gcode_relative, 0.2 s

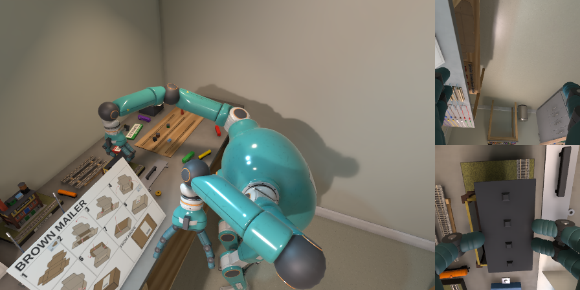R 592 -102 122, 0 -1 -100, -92 39 0, 49, tips 0 -33 131, 12 33 133, -12 33 133. L 299 382 207, 12 47 -88, -96 27 1, 126, tips 0 75 145, 12 -74 147, -12 -74 147. Base. Camera 273 717 866, -9 -77 -63, -100 6 6

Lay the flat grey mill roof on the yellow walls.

T1 G91 G1 X1.6 Y4.0 Z-3.6 A0.0 B0.0 C0.0 S34.0
